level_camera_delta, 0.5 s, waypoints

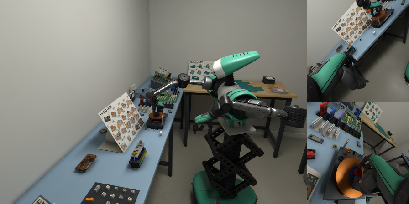R 13 671 1418, 0 100 3, 53 -2 85, 12, tips 17 28 107, 18 65 107, 6 45 63, -10 43 56, -22 42 50. L 244 541 902, 1 100 0, 87 -1 -49, 38, tips 15 -10 125, 15 -83 126, 6 -43 74, -10 -40 66, -22 -39 59. Base. Camera 762, -1 37 93, 100 2 0

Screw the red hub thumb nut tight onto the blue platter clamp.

R499500501497453499501t500499500i500501500m500500500r500500500l500500500 L500500500500500500501t500500500i500500500m500500500r500500500l500500500 B500500500
